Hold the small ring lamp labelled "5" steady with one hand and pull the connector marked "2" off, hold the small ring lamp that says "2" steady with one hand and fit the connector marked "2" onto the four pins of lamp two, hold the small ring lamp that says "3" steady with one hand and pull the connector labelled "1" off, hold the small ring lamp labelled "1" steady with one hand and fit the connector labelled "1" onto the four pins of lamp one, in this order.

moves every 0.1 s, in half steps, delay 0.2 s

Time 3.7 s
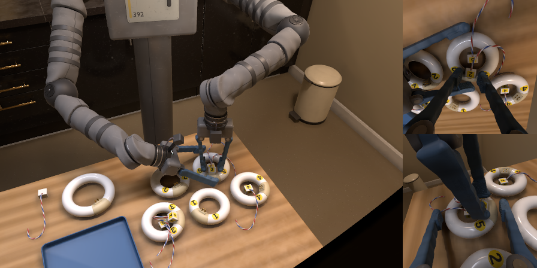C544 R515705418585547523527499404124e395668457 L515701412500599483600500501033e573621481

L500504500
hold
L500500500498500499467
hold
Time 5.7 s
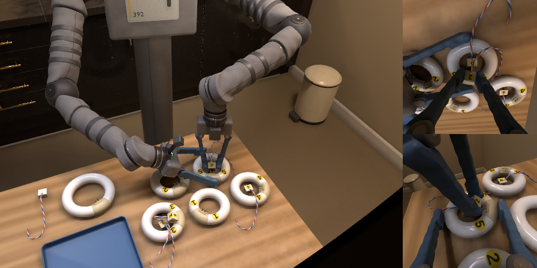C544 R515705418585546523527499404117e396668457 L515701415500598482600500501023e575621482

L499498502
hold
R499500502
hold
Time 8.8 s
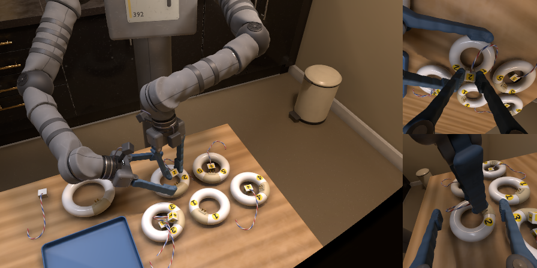C544 R483697404583547531536500407124e381657451 L486695401511598486575501566023e541620465

R502534501501500503500 L503520499500502500500
R502544501 L503528499
R502544501 L502530501e497524503
R500534500 L500526500e495524502
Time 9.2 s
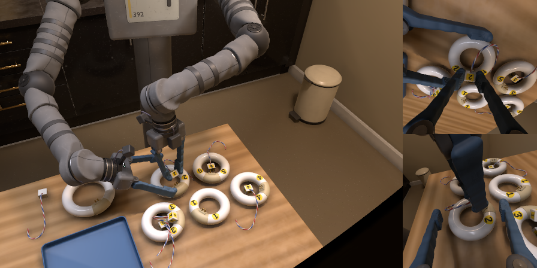C544 R483699404583547531536500407124e382658451 L486696401511598486576501566023e541621465

R500522500 L498520499
R500510500 L500512500
hold
hold
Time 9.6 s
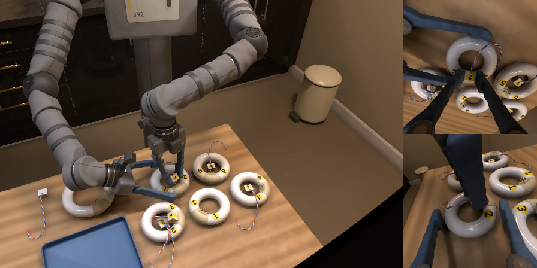C544 R483706404582547532536501407124e384659452 L487701401511598486576500565023e540624466

R500500500500500500483
hold
hold
hold
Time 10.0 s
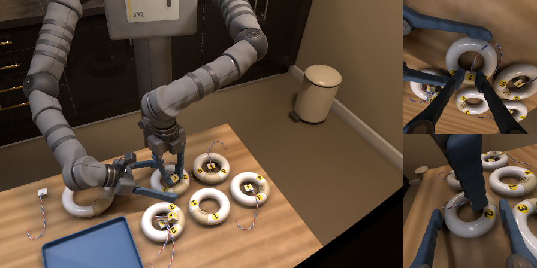C544 R483706404582547532536501407124e384659452 L487701401511598486576501565023e540625466

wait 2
L501502498
L501504496
L502508494501500498500
L505510493
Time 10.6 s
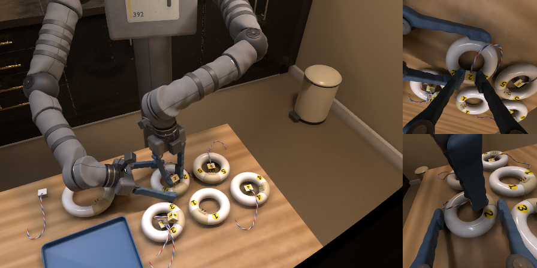C544 R483706404582547532536501407117e384659452 L487701401511598486576501565023e540625466

L507512492
L509514488498500499500
L511516487
L512520485
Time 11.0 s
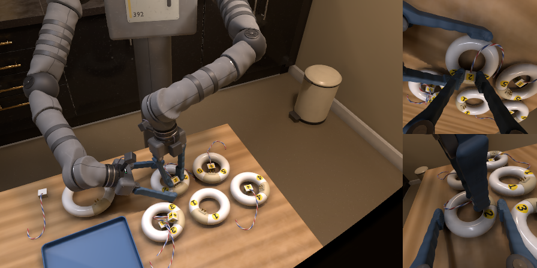C544 R483706404582547531535501406117e384659452 L487702400512598487576500565023e539625466

L511520487
L511518487
hold
hold
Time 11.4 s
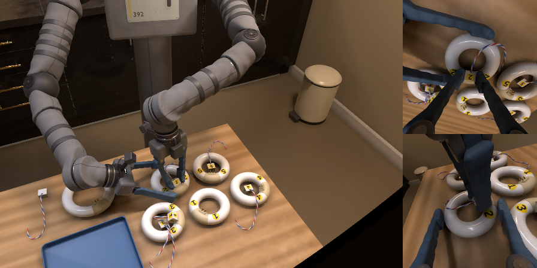C544 R483706403582547531535501406117e384659452 L488703399511598486576500565023e539626466

L506510496
L502504501
L499500502
L498498506
hold
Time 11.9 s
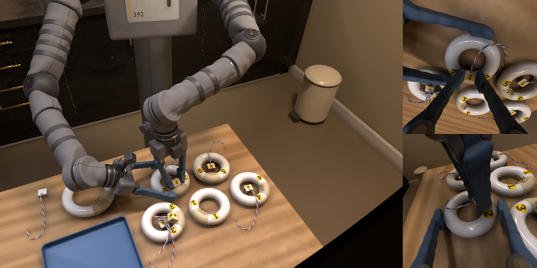C544 R483706403582548531535501406117e384659452 L488703399512598486576500565023e539626466

hold
L497498501
L497498501
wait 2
R500500500500500500510 L497498501500500500510
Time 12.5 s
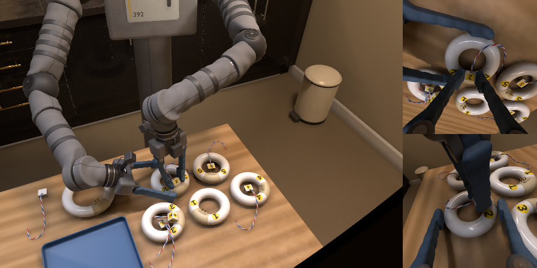C544 R483706404582547532536500407117e384659452 L488703399512598486576500565023e539626466

hold
hold
hold
hold
hold
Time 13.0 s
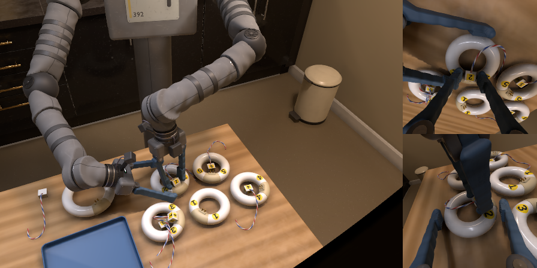C544 R483706404582547532536500407124e384659452 L487703399512598486576500565033e539626466

R493486497 L499486502
R476462491 L496458505
R465440485 L495436509
R461430484 L495432509499498502500
R467436479500502504500 L499444504497486507500
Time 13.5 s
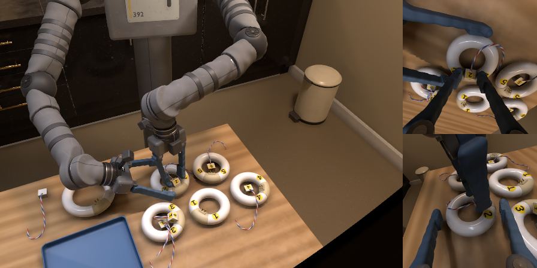C544 R481702403582547531536500407124e383658452 L487699400512598486576500565033e540624466

R473448471499506508500 L506462496492470516500
R479466458500512513460 L514480484486452527500e552530521
R484480445498514516460 L519494473480438537500e561556531
R493488433499518519460 L521502461479426545500e559572537
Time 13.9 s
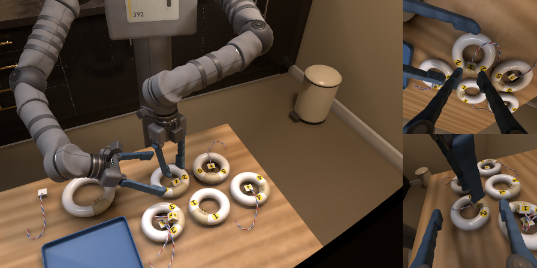C544 R476692399582550530533501406124e377653450 L487690400508598484569506572033e543619466

R500492425499518521500 L518506451479422550500
R505494423498520523460 L513508443483420551540e535566532
R511494423496522522460 L506510438486422555540e523560530
R521494427495522519462 L495510432491422559540
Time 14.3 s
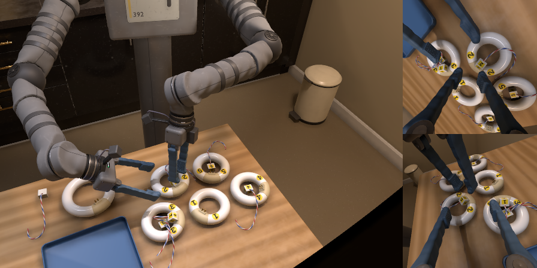C544 R474690388578558522524504403076e379648446 L490690394492596473530528591033e552629471

R528494429495522519500 L488510429494424562540
R537496435495522519500 L480510427497426565540
R541502443495524519500 L475512429499428566540
R543508454494524517500 L471518436503432567540
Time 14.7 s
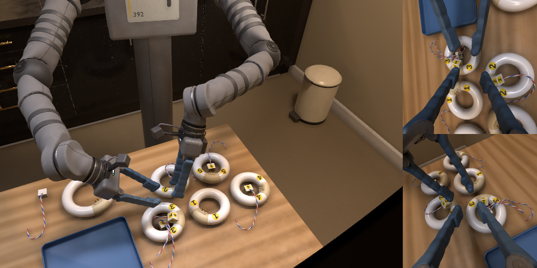C544 R478689376573567511512504401033e387642442 L489692383476589461477533591059e554639475

R542514467494524515500 L465524444505436566540
R537522480495520513500 L467528456506444560540
R529524490497516509500 L473528471504458546535
R518520496495510507500 L482522485502474530500
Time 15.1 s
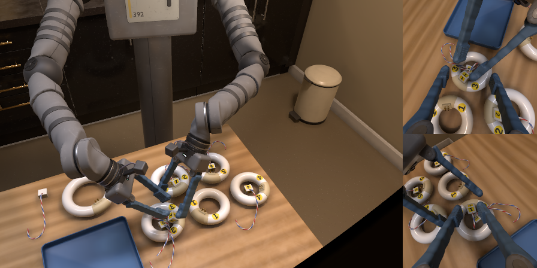C544 R485691369567574500498502400033e396638439 L485695372461578452435514575102e548650478

R508514501 L490514492501486515500
R504506501
L496500499499498502500
hold
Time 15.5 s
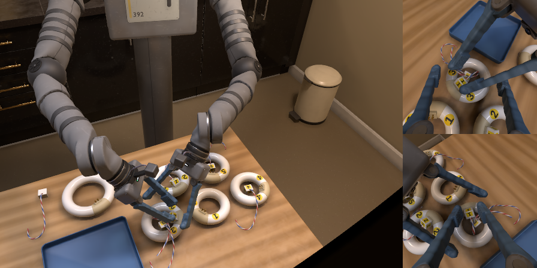C544 R488694368564577495493500400033e398639440 L482698369456572447423500564124e543658481

L500500500
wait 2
L499518502
L499534502
L499544502
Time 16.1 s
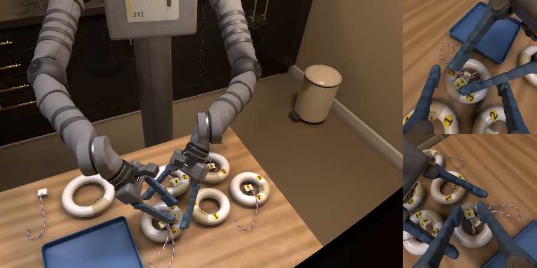C544 R488694368564577495493499400033e398639440 L482698369456572446423500563124e543658481

L499544502
L500532500
L500520500500500500484e490512505
L500510500
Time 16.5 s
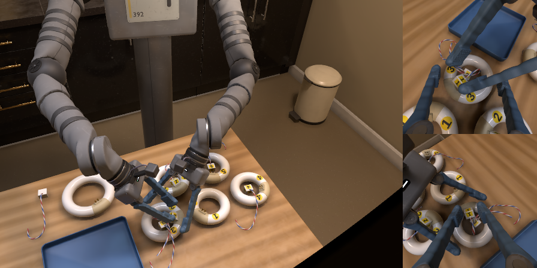C544 R488694368564577495493500400033e398639440 L482704369456572446423500563124e542660482

hold
hold
hold
hold
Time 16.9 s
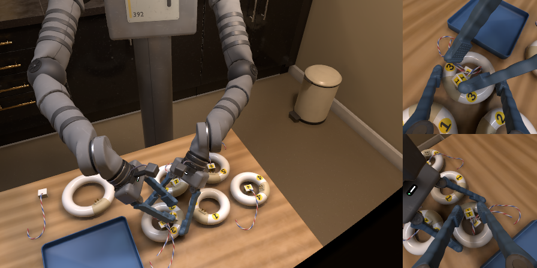C544 R488694368564577495493500400033e398639440 L482707369456572446423500563116e540662482

L500500500500502500500
L500500500499510502490
L500500500499520502500
L501500498500526500500
L501500498500528500500
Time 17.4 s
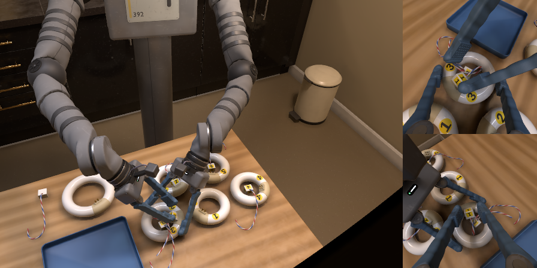C544 R488694368564577495493500400033e398639440 L482707369454572447425500566116e540661482

L501500498500520500500
hold
L500500500500504500500
L500500500
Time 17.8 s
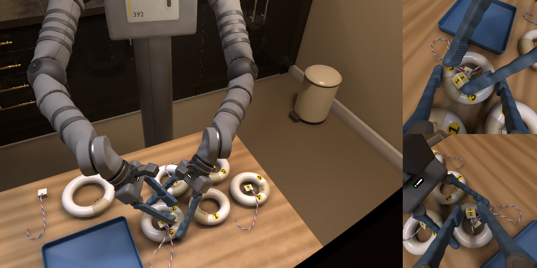C544 R488694368564577495493500400033e398639440 L482707369447572454434500575116e540658479

hold
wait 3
R497516501502500501500
R497532501
R497542501
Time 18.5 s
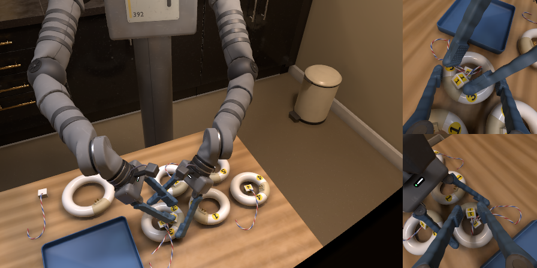C544 R488694368564577495493500400033e398639440 L482707369447572455435500576116e540657479

R500540500
R500532500500502500500
R500522500
R500514500
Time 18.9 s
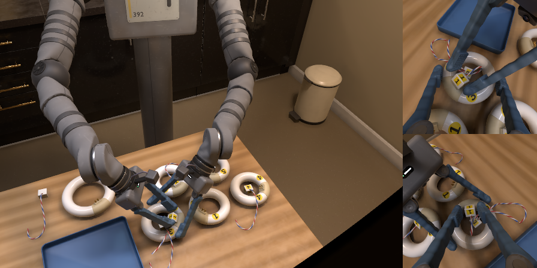C544 R488700368564577496493501400033e400641440 L482707369447572455435500576116e540657479

hold
hold
R499506502500500500467
hold
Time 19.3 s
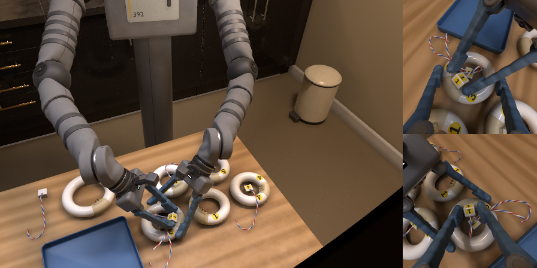C544 R488702368564577495492500400033e400642441 L482707369447572455435500576116e540657479

hold
hold
hold
hold
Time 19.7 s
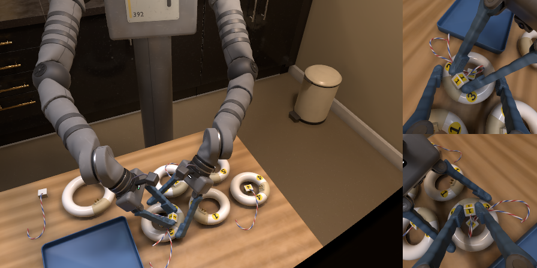C544 R488702368564577495492500400023e400643441 L482707369447572455435500576116e540657479

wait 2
R496498500 L504504500
R491494501e495506502 L506506500
R489490500e489504502 L507508498
R487488501 L509508499
R485484501
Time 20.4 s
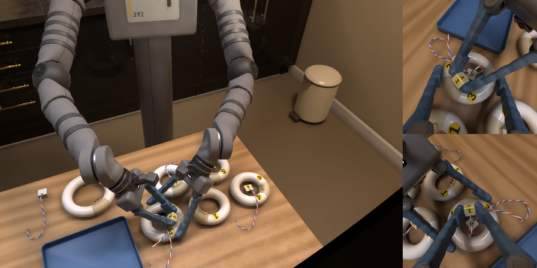C544 R488702368564577495492500400023e400643441 L482707369447572455435500576116e540657479

R483482500 L513510499
R483482500
R485484501
L503506499
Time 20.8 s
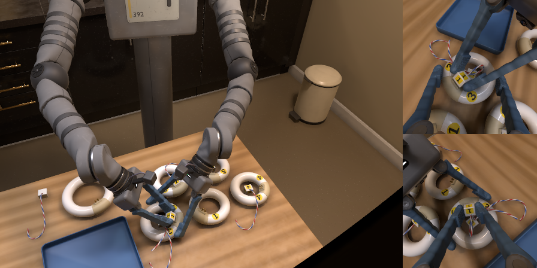C544 R486701369564576495492500400023e398643441 L482707369447571454435500576116e540658479

R496496499 L498502499
hold
R498498499 L497502501
hold
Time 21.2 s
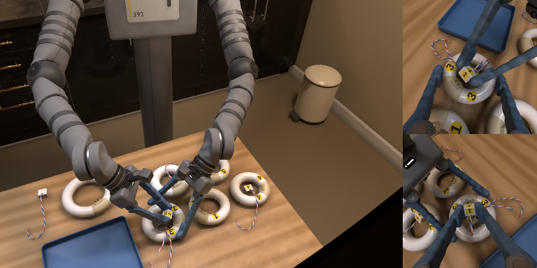C544 R484699369564577495492500400023e396643441 L482707369447571455435500576116e540657479

hold
hold
hold
L498502499500500500510
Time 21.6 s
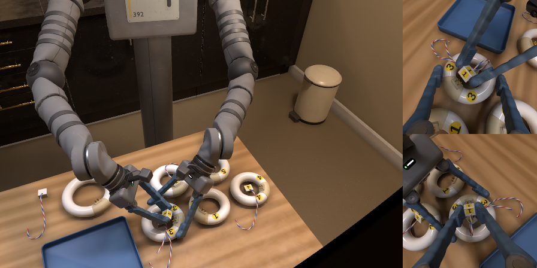C544 R484699369564577495492500400023e396643441 L482707369447572454435500576116e540657479

hold
hold
hold
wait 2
R500482500 L502482501
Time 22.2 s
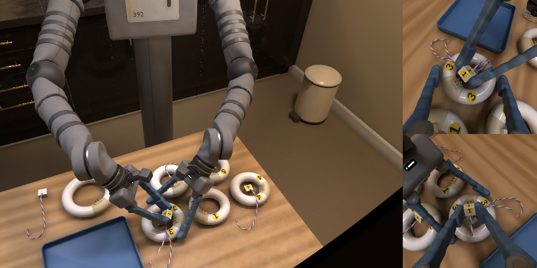C544 R484699369564577495492500400023e396643441 L482707369447572455435500576124e540657479

R500452500 L502454501
R502428501501506503500 L504434501500502500500
R506426502506516507500 L509430503502504501500
R511440506510532512500 L517442506502508501500
R518456509512548519500 L528458510499512502500
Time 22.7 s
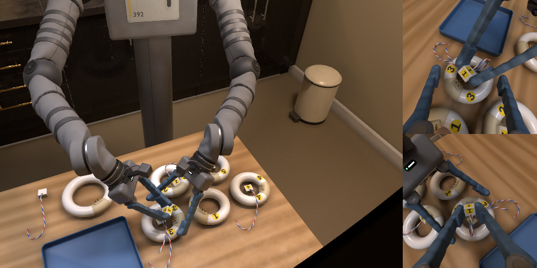C544 R484693369564577494491500400023e394640440 L482701369447571454435500576124e542656479

R525472513512560524500 L539474516499514504500
R532484516511568523500 L550486521499516504500
R535492520509572521500e534486494 L559492524499516504500
R538494523505576517500 L561494525498516506500
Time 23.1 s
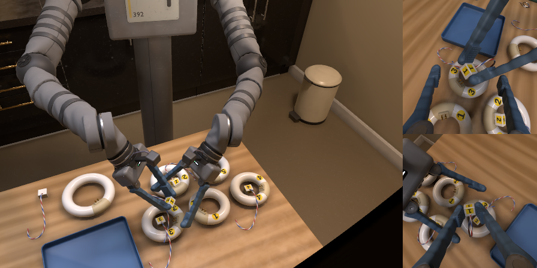C544 R487684370554583485468504405023e392635439 L486693371444571457439500579124e547652478

R539494521501578515500 L563496526498516506500
R539492521496578511500e563464491 L563496526498516506500e534500517
R539494521492578510500e569444487 L563496526498516506500
R538494523489578507500e577428488 L563498526498516506500
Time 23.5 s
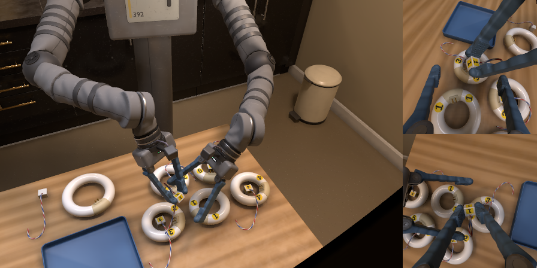C544 R493683373536588470432502427023e399633438 L496692375439569462447499584124e554652481

R537494522486578503500e588422494 L563500526496516505500
R534492519481576499500e596420501 L557504523496516505500
R526492516478574496500e599426509 L550508521496516505500
R519492511474570495500e598436517 L539516516498514506500
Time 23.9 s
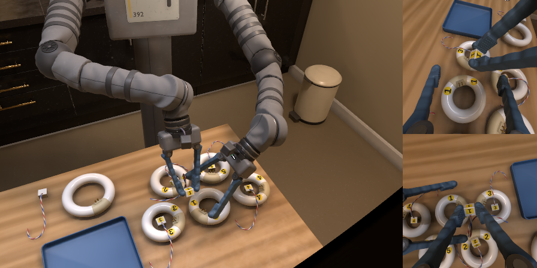C544 R499683377515587454407496463023e411623436 L506692379433567467455499589124e559651484

R512494507475560493500e589450520 L526520512498512506500
R507494503479546494500e571460520 L514524507499510504500
R504496501486530497500e548472516 L507520503
R500498500493516497500e526484510
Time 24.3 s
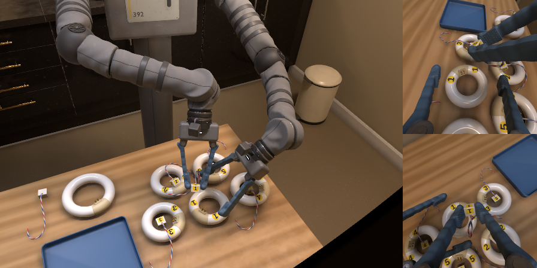C544 R503682380496580440400497503023e427612438 L513694382429564471462500593124e562650485

hold
L500502500
hold
hold
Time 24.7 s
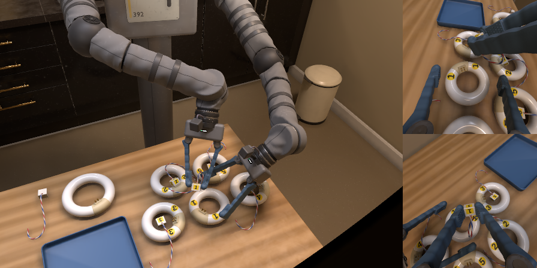C544 R504681380489576436401499516023e433608440 L514696383427563473465500594124e560650484

L500520500499500502500
L500536500
L499546502
L500544500
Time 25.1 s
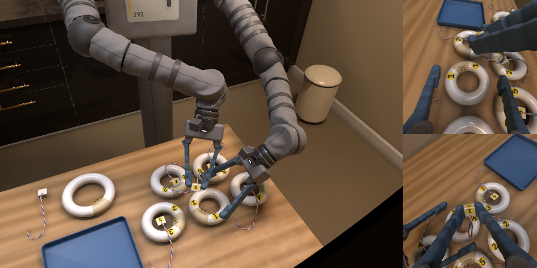C544 R504681380489576436401500516023e432608440 L514698383427563473465500594124e560650484

L500532500
L500522500500500500482
hold
hold
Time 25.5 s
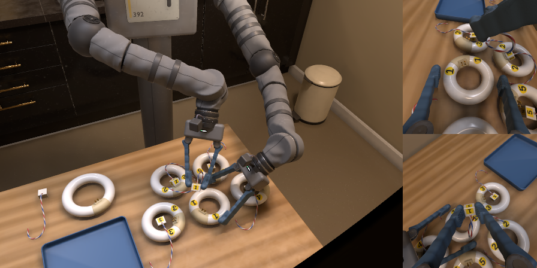C544 R504681380489576436401500516023e432608440 L514705383427562473465500594124e558652483

L500502500
hold
hold
hold
hold
